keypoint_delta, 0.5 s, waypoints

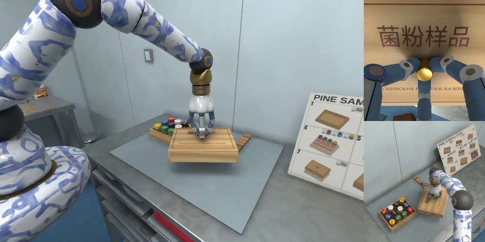R 60 291 556, 1 100 0, 82 -1 -57, 15, tips 0 -15 146, 13 8 146, -15 8 146. Base. Camera 1282, -2 39 92, 100 5 0

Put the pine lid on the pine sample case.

R475499556497499481501500520t500523486i471482477m529482477 B500500500
